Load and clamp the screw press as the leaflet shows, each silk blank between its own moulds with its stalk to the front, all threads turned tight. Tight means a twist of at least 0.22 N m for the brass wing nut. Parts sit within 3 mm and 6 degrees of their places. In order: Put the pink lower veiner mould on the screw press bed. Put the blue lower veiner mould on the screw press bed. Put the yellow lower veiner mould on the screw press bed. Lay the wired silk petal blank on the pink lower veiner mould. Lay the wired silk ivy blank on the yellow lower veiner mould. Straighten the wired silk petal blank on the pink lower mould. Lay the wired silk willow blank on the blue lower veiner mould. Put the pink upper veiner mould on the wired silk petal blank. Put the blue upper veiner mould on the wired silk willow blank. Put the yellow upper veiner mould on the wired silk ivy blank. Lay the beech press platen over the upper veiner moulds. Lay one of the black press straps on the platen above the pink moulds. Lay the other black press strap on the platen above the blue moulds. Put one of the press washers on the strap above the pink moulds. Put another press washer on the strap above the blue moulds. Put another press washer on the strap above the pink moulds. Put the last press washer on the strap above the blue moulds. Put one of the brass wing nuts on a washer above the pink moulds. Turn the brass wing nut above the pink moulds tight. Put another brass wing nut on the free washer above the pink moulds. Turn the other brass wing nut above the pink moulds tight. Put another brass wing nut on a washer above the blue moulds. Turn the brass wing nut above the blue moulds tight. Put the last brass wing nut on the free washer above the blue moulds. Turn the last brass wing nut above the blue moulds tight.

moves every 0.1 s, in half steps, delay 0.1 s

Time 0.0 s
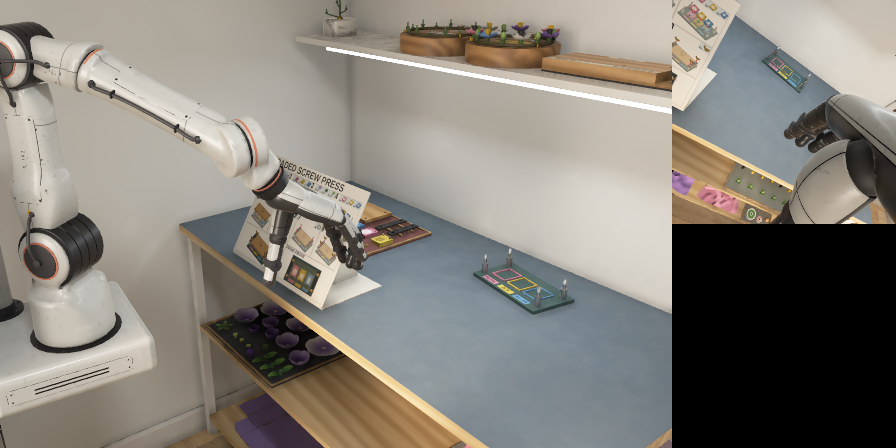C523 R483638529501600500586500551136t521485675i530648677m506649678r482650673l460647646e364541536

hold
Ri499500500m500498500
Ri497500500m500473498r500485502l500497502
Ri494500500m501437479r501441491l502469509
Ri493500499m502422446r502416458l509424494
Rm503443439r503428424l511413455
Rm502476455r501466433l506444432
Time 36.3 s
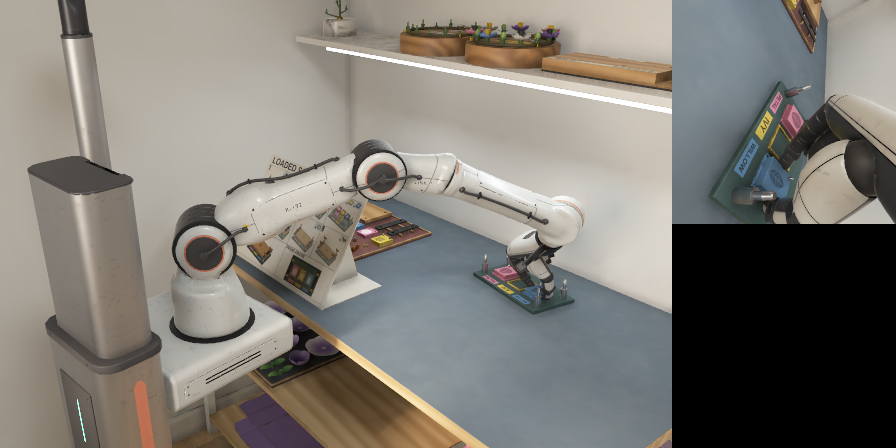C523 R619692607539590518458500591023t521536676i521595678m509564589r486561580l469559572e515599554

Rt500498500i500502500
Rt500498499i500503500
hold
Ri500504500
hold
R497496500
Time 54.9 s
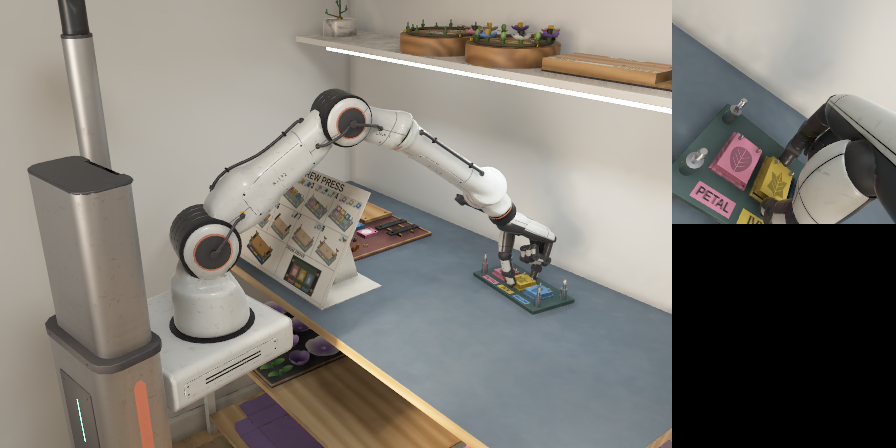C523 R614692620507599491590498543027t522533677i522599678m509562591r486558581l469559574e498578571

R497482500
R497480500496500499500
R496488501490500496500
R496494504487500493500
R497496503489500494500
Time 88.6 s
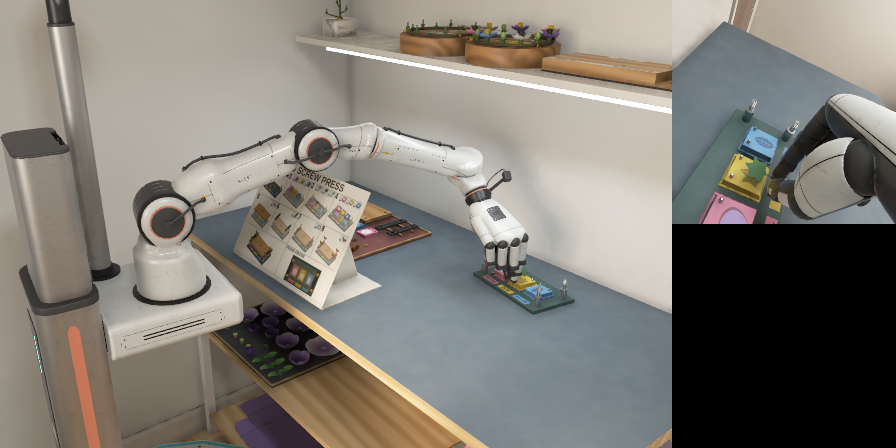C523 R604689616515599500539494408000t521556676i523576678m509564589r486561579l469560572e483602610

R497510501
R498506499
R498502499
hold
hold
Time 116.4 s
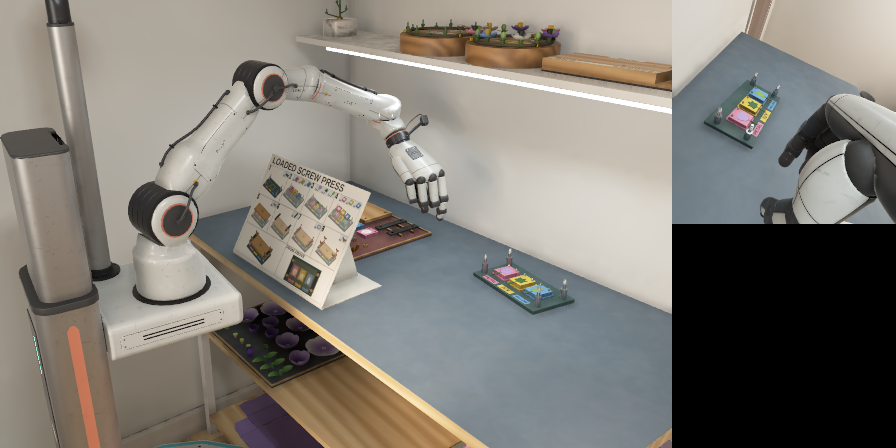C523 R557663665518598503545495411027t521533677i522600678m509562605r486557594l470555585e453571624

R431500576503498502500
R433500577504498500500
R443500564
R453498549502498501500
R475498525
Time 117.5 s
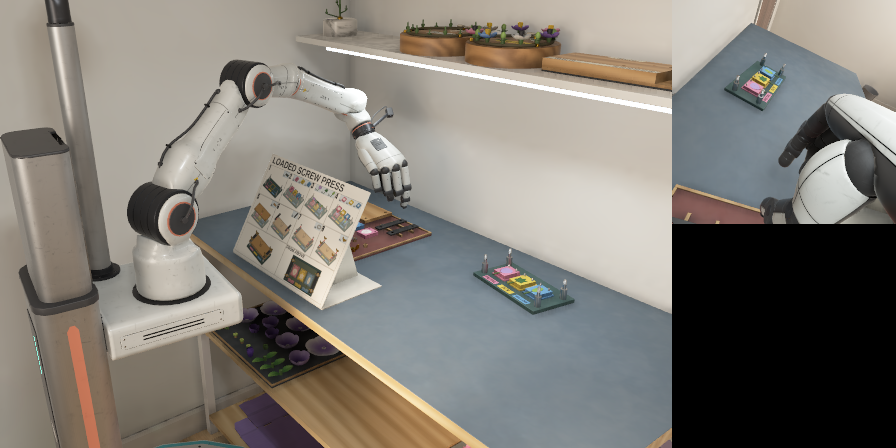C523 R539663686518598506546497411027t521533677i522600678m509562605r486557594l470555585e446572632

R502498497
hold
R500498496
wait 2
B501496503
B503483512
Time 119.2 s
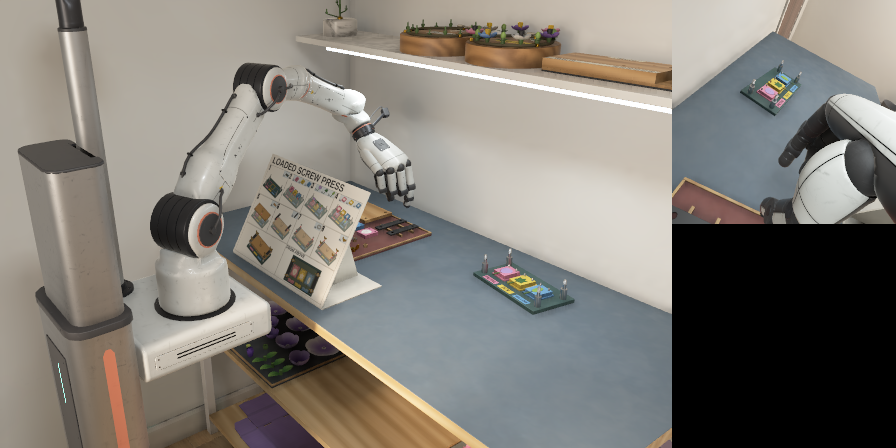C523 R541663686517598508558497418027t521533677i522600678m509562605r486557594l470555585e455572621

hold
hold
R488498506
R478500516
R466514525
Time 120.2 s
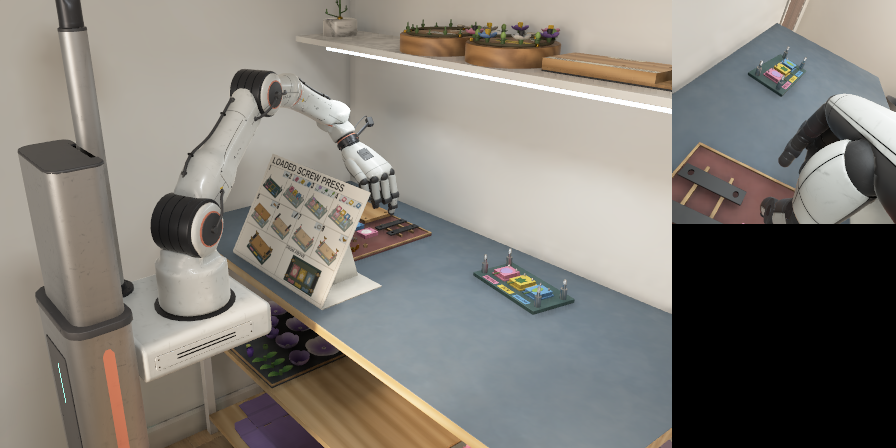C523 R529674696518598509558497419027t521533677i522600678m509562605r486557594l470555585e451577627

R465548526
R472538521
R482526514
R491518506
R494510501
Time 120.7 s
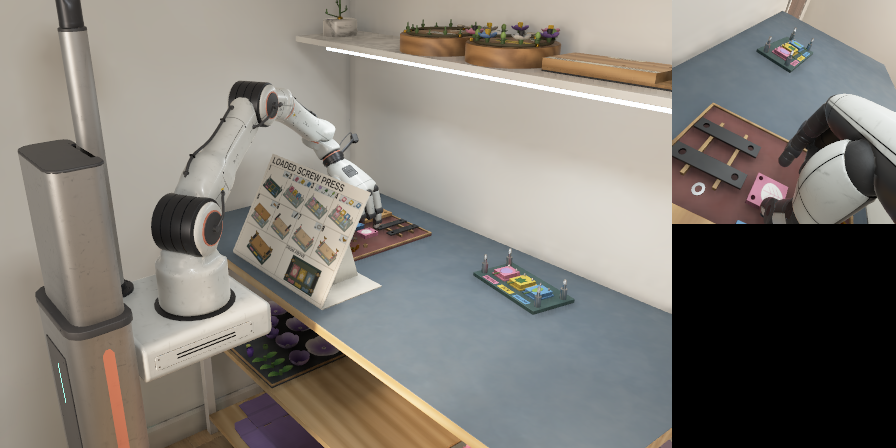C523 R520687703518598510559497419027t521533677i522600678m509562605r486557594l470555585e449584634

hold
R498498499502498501500
R500498497
hold
hold
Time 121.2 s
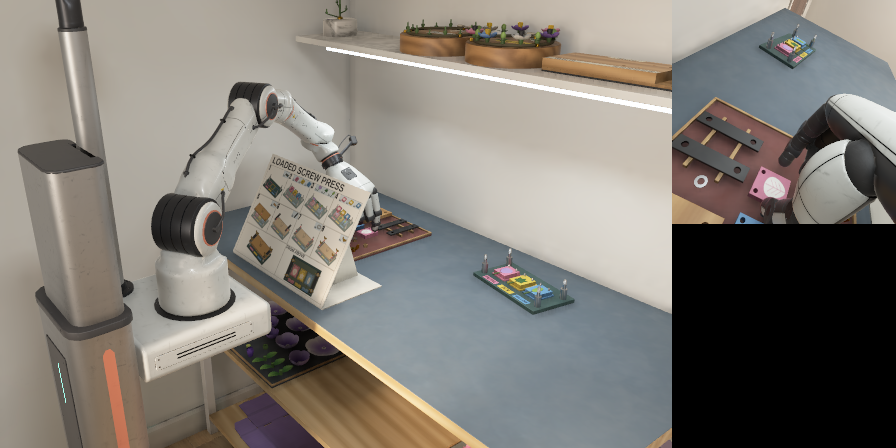C523 R520689704517598511559498420027t521533677i522600678m509562605r486557594l470555585e449584634

hold
hold
hold
R498498499
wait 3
R501506498501502498500
R503516500
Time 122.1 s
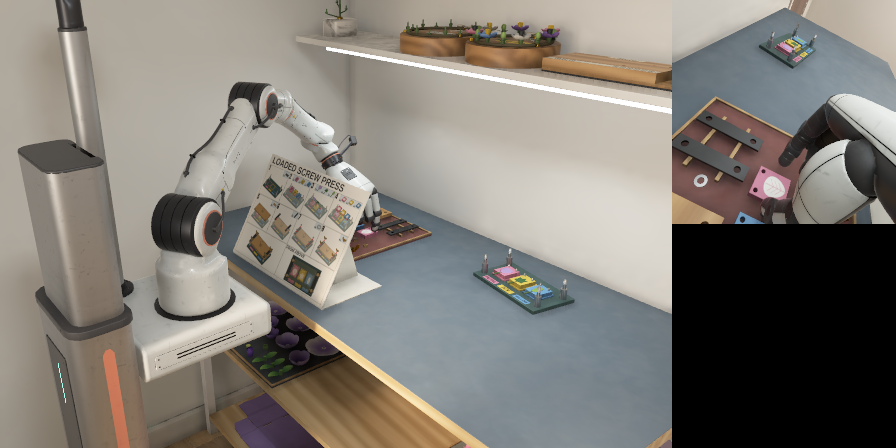C523 R520689704517598511559498420027t521533677i522600678m509562605r486557594l470555585e448585634

R501520498
R501516498
R500512497502500501500
R500510497
hold
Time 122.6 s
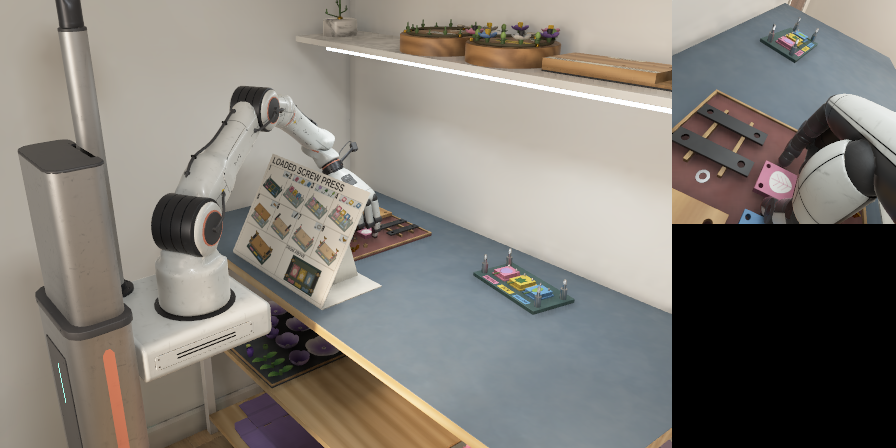C523 R520694704518598511559499419026t521533677i522600678m509562605r486557594l470555585e449587635

Rt500499500
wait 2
R500500497t500503500i500496500
R500498497t500505500i500494500
Ri500494500
Rt500505500i500493500
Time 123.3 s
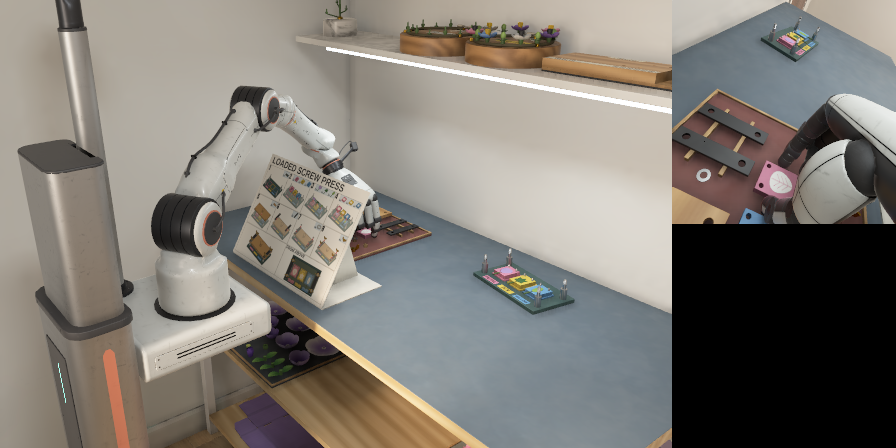C523 R520694704517598512559499419023t521536677i522597679m509562605r486557594l470555585e449587635

Rt500503500i500496499
Rt500507499i500492498m500500496r500501497l500501497
Rt501508498i501492497r500500496l501501496
Rt501510498i501491498m500500495r500500496
Rm500500495r500500496l501501496
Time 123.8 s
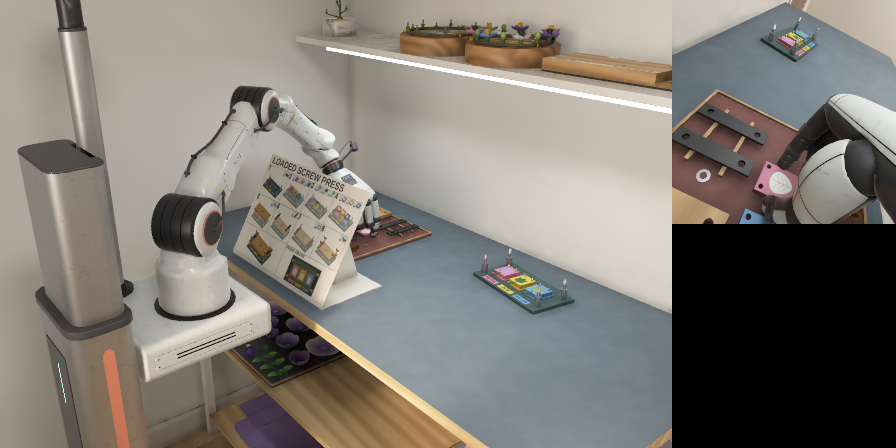C523 R520694704517598511559499419021t521536677i522594678m509562602r486557590l470556581e449587635

R500496497r500500496
R500482497m500500496r500501496l500501497
R504464495t500509498m500500496r500501496l500501497
R514444485500502500500
R529434472m500500496r500501496l500501497
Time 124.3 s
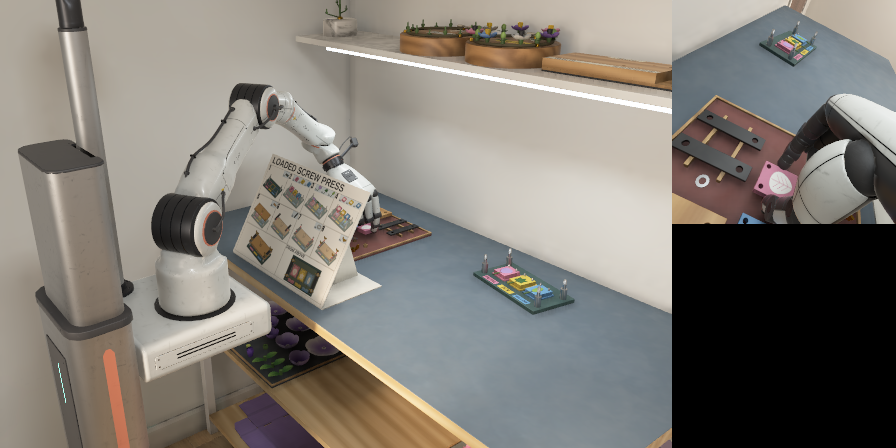C523 R521687703518598511558499419021t521536677i522595678m510562594r486558584l470558576e449584633

R549446455500504500500m500500496r499501496l500501497
R567466441500504500500
R578482434500504500500m500501497r499502498l500501498
R576488432500506500500
R577492431498506499500
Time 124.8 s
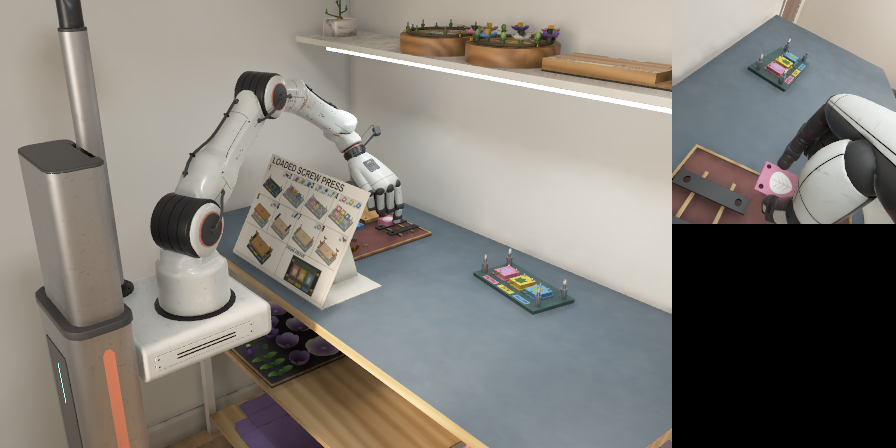C523 R539678688517598511555499417021t521536677i521595678m510563589r486560580l469560573e456577624

R579492432500506497500m500501500r500502499
R577492431
R576494430498504499500
R578494431498506499500
R579492432501506498500
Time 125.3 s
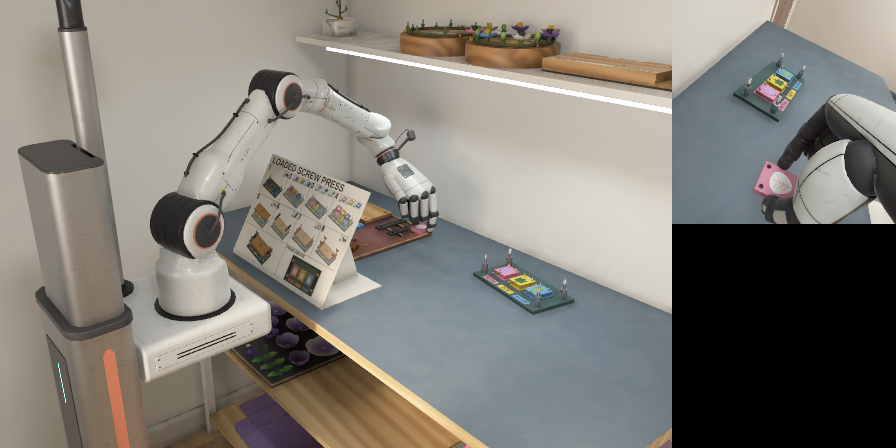C523 R559677671518598510552499415022t521536677i521595678m510564589r486561579l469560572e463575618

R576492432501506498500
R576492432500506497500
R576494432498506499500
R576492432
R576492432500504497500
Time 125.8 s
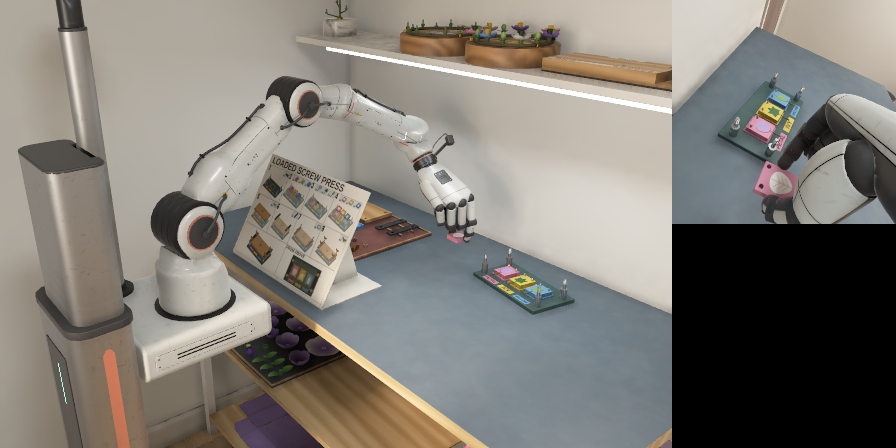C523 R583675651518598509547499412022t521536677i521595678m510564589r486561579l469560572e476579610

R576492432500506497500
R575498434
R570504437501504498500
R557516448
R539526465500502497500
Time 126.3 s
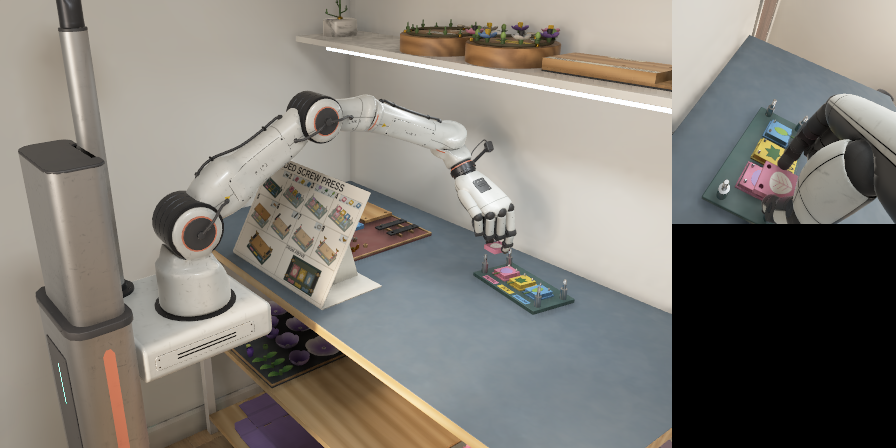C523 R602677633518598508544500410022t521536677i521595678m510564589r486561579l469560572e486587604

R519530484
R504526495
R497514500
R497504500
hold
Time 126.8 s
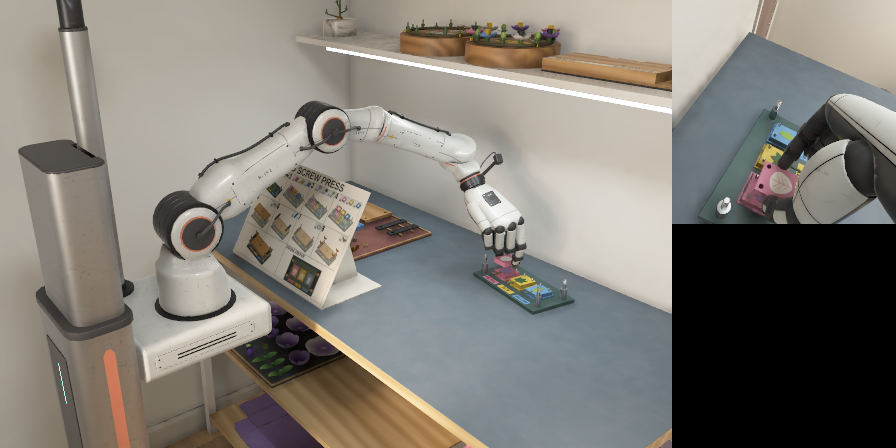C523 R605682631519598508543499410022t521536677i521595678m510564589r486561579l469560572e488590604

hold
hold
hold
R497498500
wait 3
R500504503
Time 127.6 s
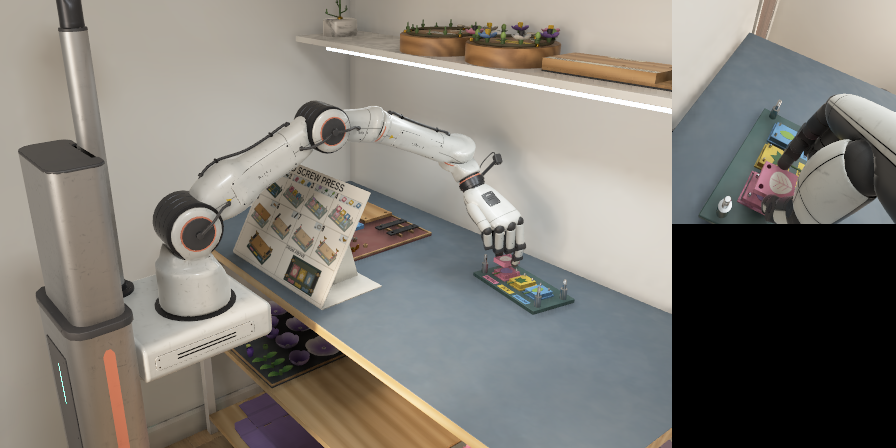C523 R605682632519598508543499410022t521536677i521595678m510564589r486561579l469560572e488590604

R504510505500502500500
R505512506
R504512505500502500500
R500510503
R500508500
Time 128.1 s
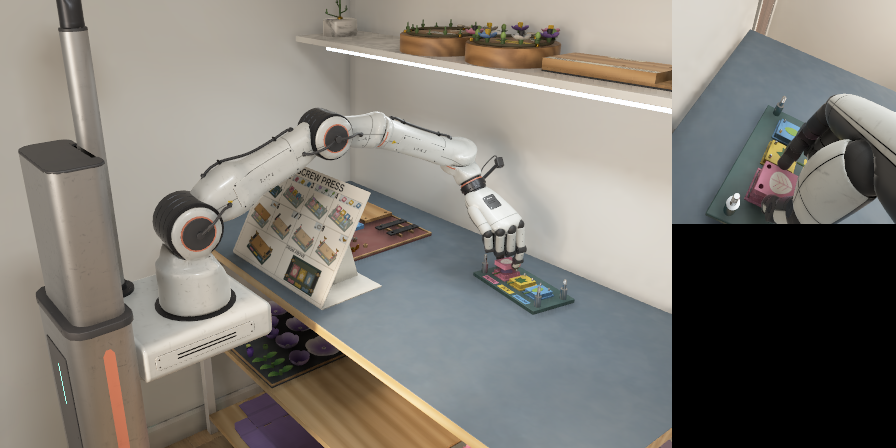C523 R606686633519598507542499409022t521536677i521595678m510564589r486561579l469560572e490595605

R500506497
R498506496
R498508496
R498506499
R498504499
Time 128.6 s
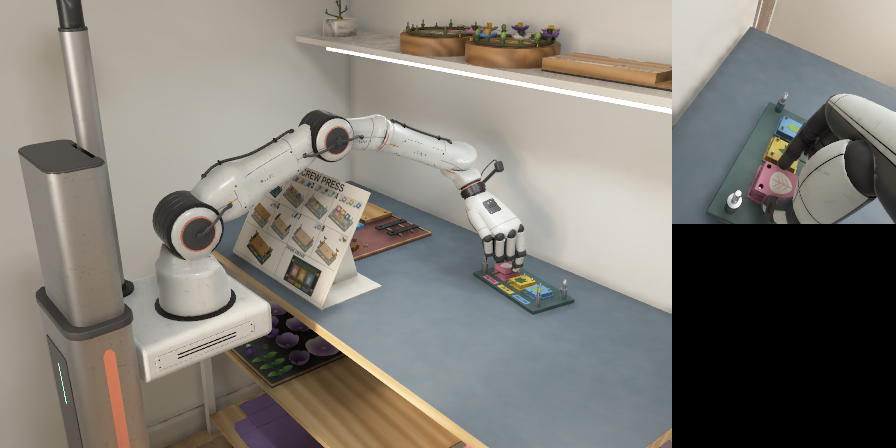C523 R606689633519598508542499409022t521536677i521595678m510564589r486561579l469560572e490596606

hold
R498500499
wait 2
Rt501507499i501493499m500500501r500500501l501499501
Rt500503499i500497499
Rt499500500i500499500m500500499r500500499l500501500
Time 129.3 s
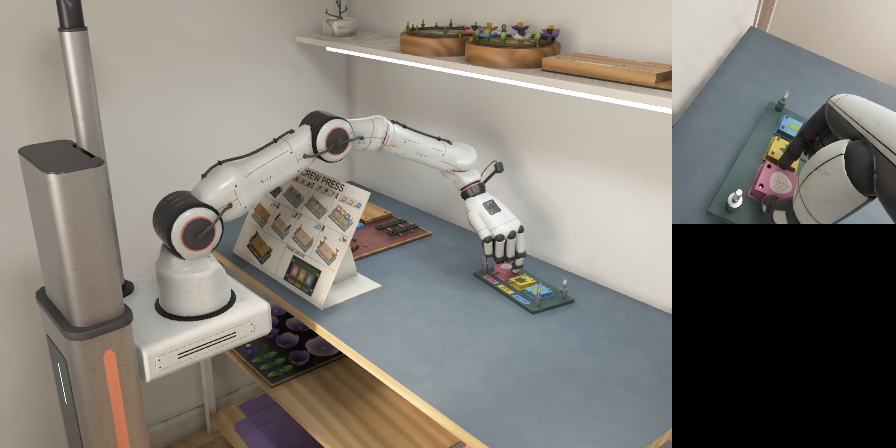C523 R606689633519598508542499409022t521536677i521595678m510564589r486561580l469559572e490596606

Rt500499500i500501500m500500499r500500499l500501499
Rt500498500i500501500
Rt500498500i500502500
Rt500497500i500503500
Rt500497500i500503500
Rt500499500i500503500m500499507r500497504l501497503
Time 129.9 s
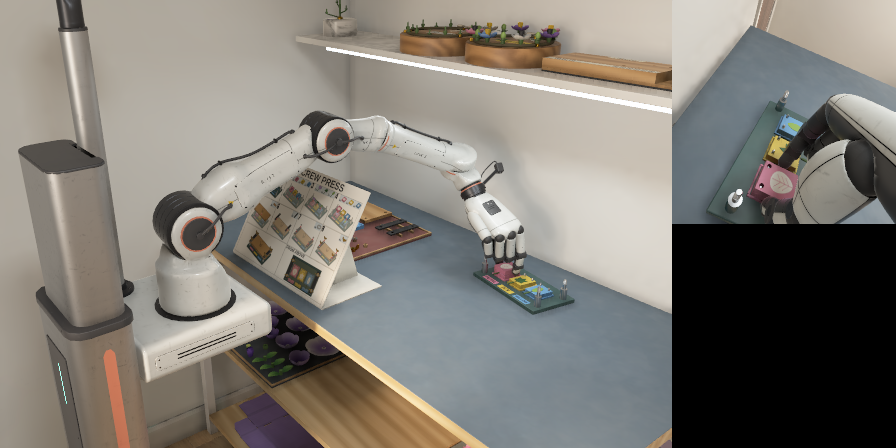C523 R606689633519598508542499409026t521533677i521598679m510564589r486561579l469560572e490596606

Rm500497510r500497509l500498504
Rm499499512r500498506l500498506
R498488499i500500499m499500509r500499504l501499504
R497470500m500500503r500500503l502497505
R490450507m500500503l502498505
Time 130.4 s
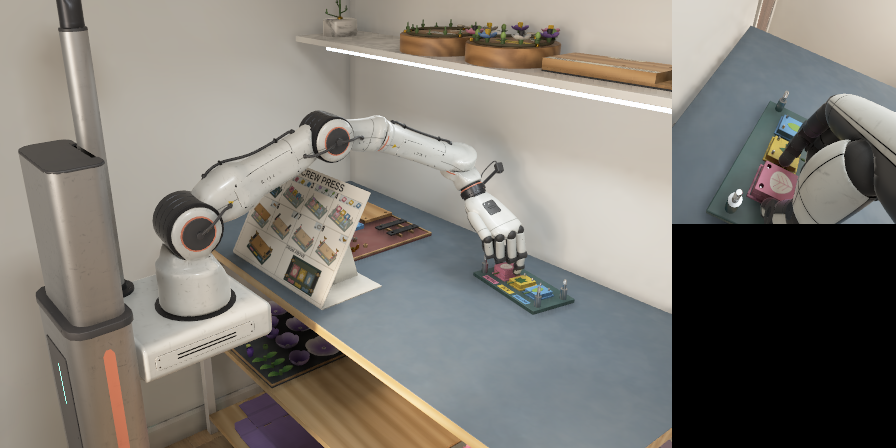C523 R606688633519598508542499409028t521532677i521601678m509562601r486558587l469557578e490596606

R476434519i500499500m500500503r500500503l501498504
R455440536499498502500r500500503l500500503
R434460558498496503500r500500503
R421484568498496503500t501500500r500500503l500501502
R416494572500496503500
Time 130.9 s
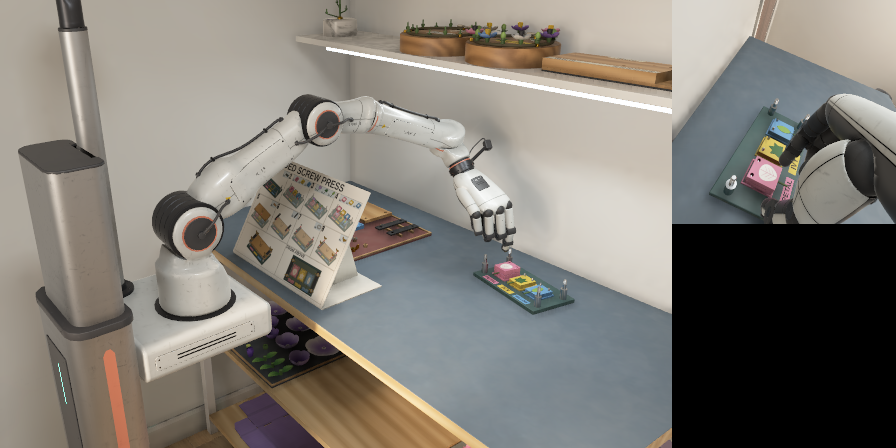C523 R595674643519598507544498410028t521532677i521601678m509561605r486558592l470555584e481585609

R416498572500496503500
R414498573499496504500
R416502572498494506500
R419500571499494504500
R417500570499496504500
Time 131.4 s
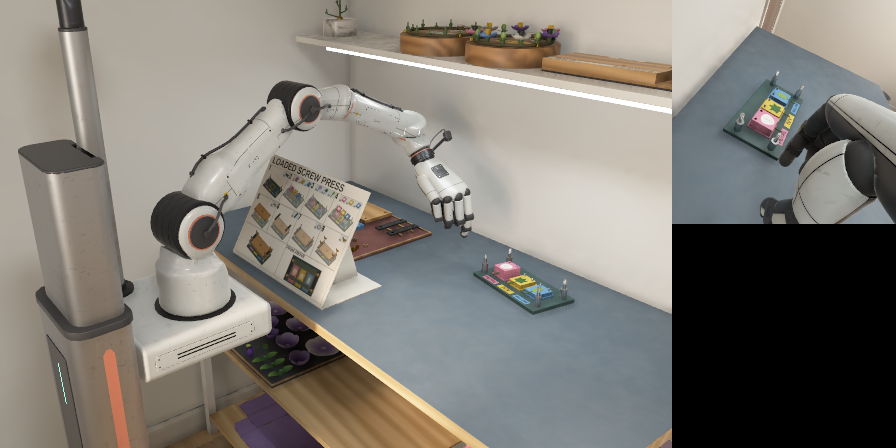C523 R572674663516598507548498412028t521532677i522601678m509561605r486557594l470555585e471580617

R417500570499494504500
R416500572499494504500
R417498570499494504500
R420498570498494503500
R418500571
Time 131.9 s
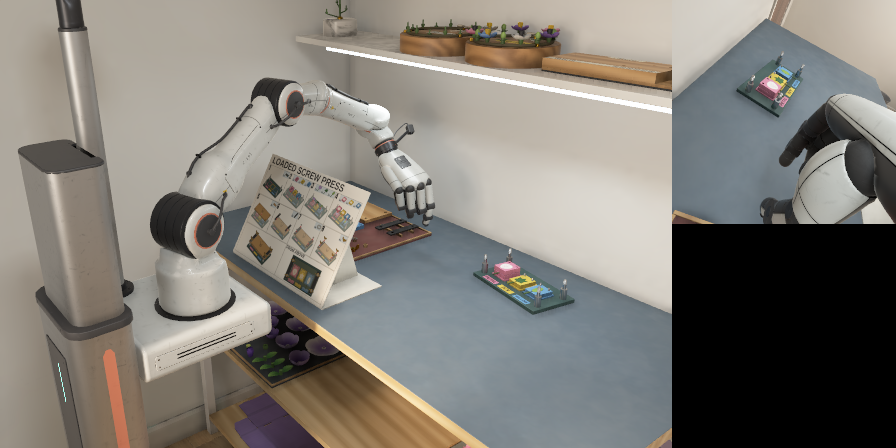C523 R552674681514599507552498414028t522532677i522601678m509561605r486557594l470555585e463581623

R420500570500496503500
R418500568499494504500
R417498570499494504500
R417500570499494504500
R421508568
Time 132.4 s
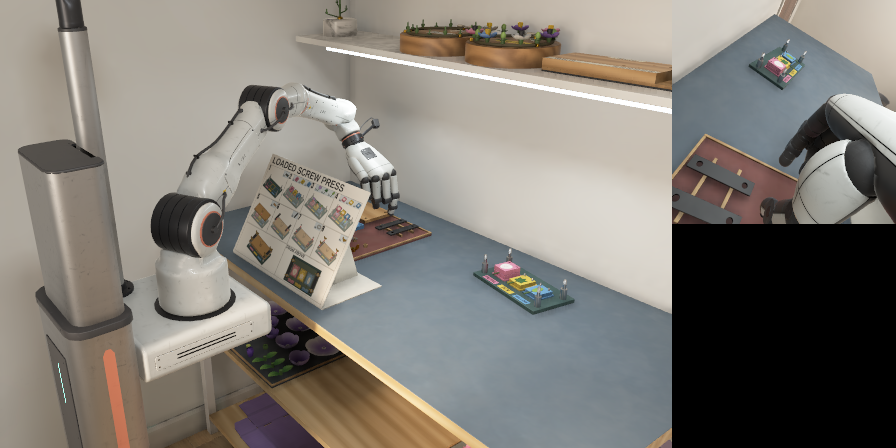C523 R529674701512599505556498417028t522532677i522601678m509561605r486557594l470555585e454587633

R427520563500496503500
R441538551
R460554533
R481554516502498501500
R495540504
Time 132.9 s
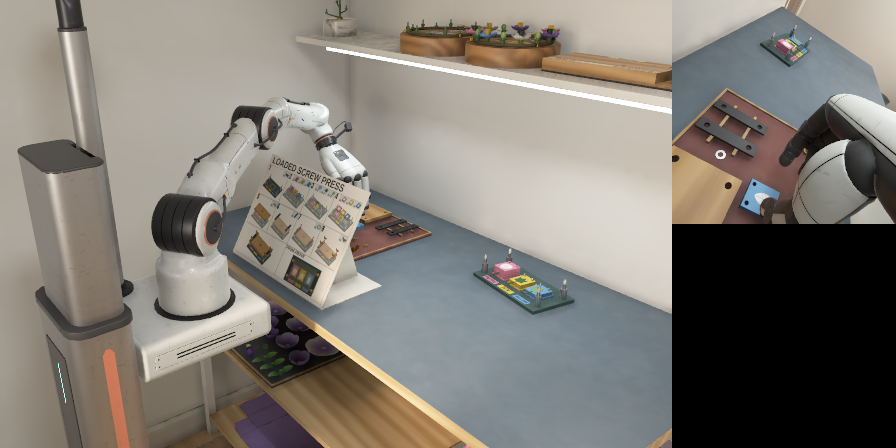C523 R511682717510599504558497418028t522532677i522601678m509561605r486557594l470555585e447601643

R501524498503498502500
hold
R500498497
R500498497
hold
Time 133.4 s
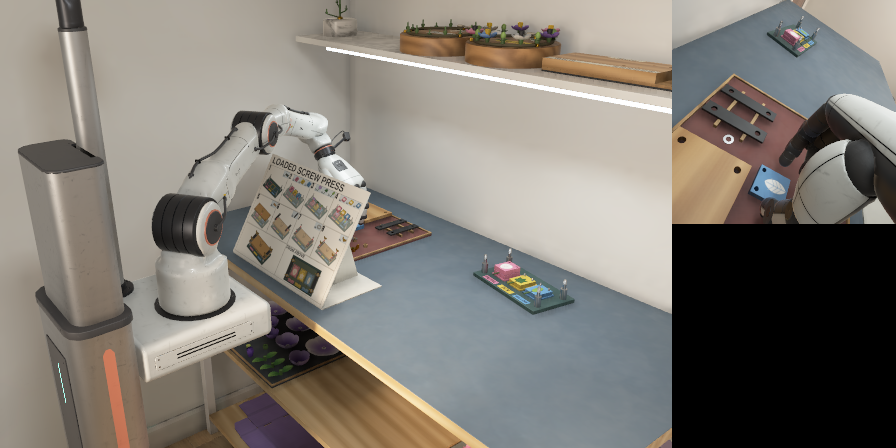C523 R510689718509599505559499419028t522532677i522601678m509561605r486557594l470555585e447603643

hold
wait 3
R501498496
hold
R501496496
hold
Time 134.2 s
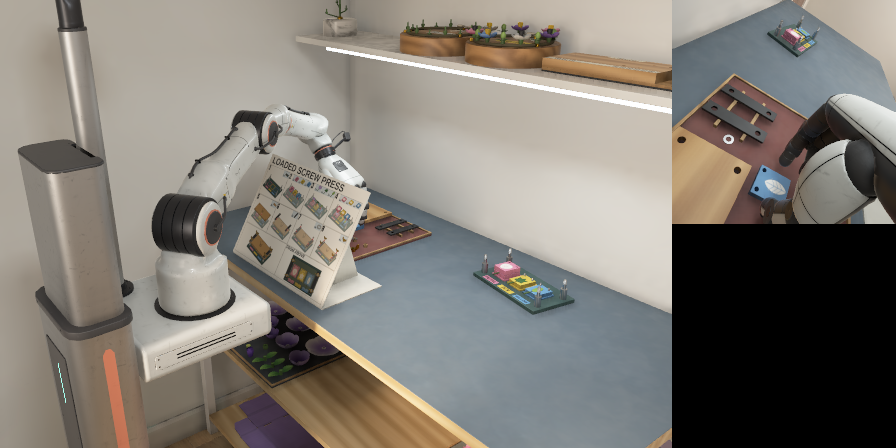C523 R510689718509599505559499419028t522532677i522601678m509561605r486557594l470555585e447603643

hold
R499508494
R499516494497500500500
R500518497
R500516497
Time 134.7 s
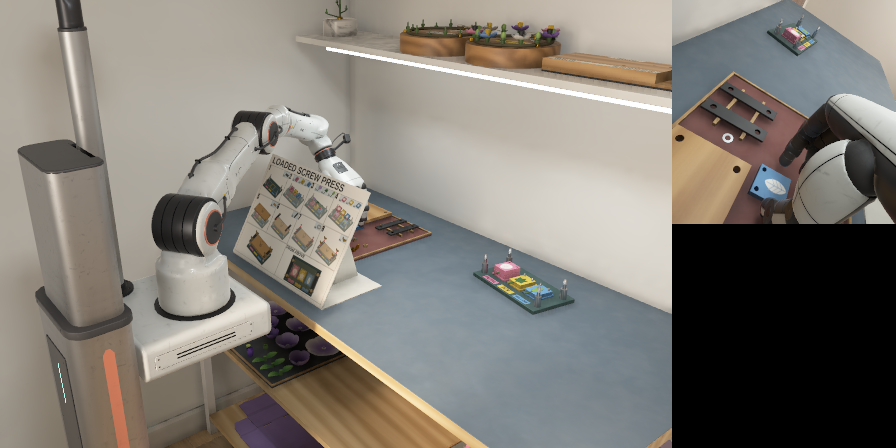C523 R510691718509600504559498419028t522532677i522601678m509561605r486557594l470555585e447604643

R500512497
R500508497
hold
hold
Rt500502500i500498500
Rt500505500i500496500
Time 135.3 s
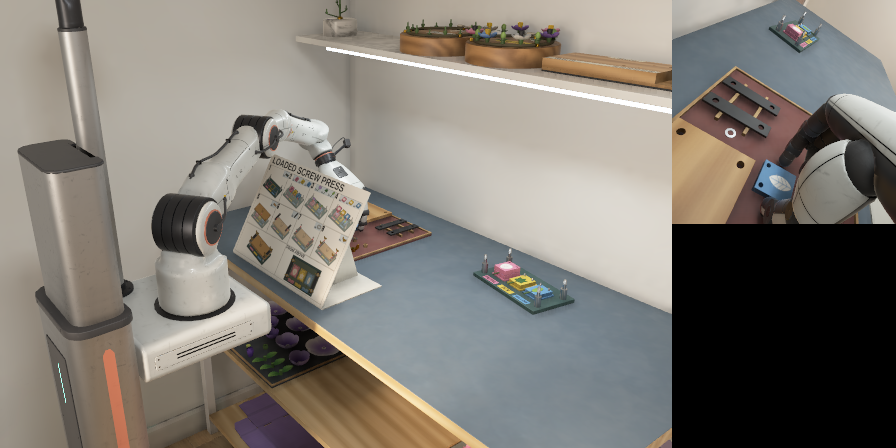C523 R510694718509600504559498419027t521533677i522601678m509561605r486557594l470555585e448606644

Ri500496500
R501500496t500505500i500496500
R501500496t500506500i500496500
Ri500495500
Rt500502500i500499500
Rt500506498i500496499m500500499r500500499l500500499
Rt501509498i501493498m500499495r500500496l501500496
R501498496l501501496
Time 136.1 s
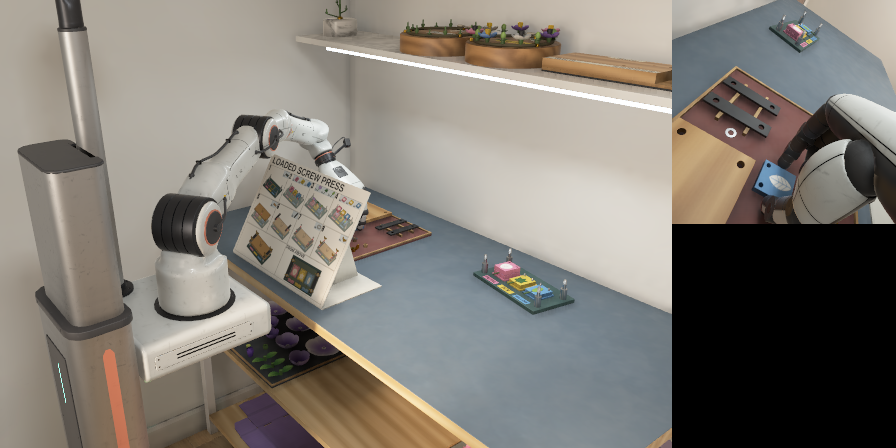C523 R510693718509600504559498419022t521535677i522596678m509561605r486557594l470555585e448606644

R501482496t501509498m500500495r500500496l501501496
R502462494i500493499m500500495r499500496l501501496
R506438489r499500496
R514424481m500500496r500501496l500501497
R533426463500502500500m500500496r500501496l500501497
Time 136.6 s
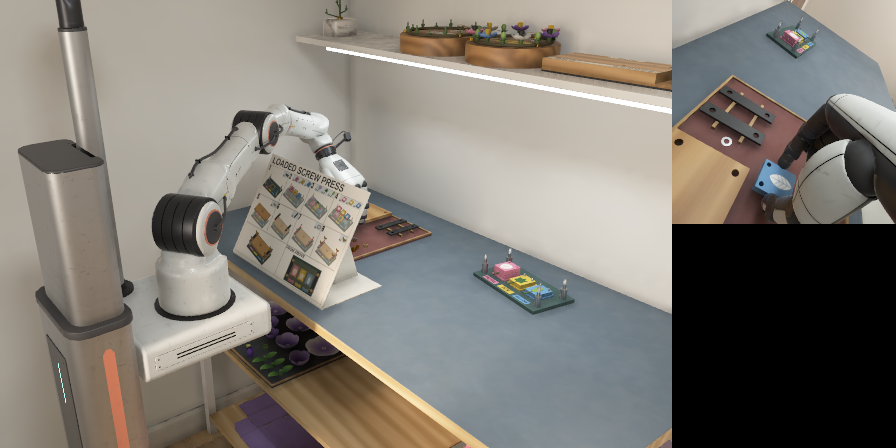C523 R512684717509599504559498419020t522537676i521596678m509561597r486557586l470557578e448599641

R552440444500504500500
R566466432i501492498m500500496r500501496l500501497
R571486426500502500500
R572496421500504500500t500507499m500501497l500501498
R574494423498504499500m500502498r499502498l500501498
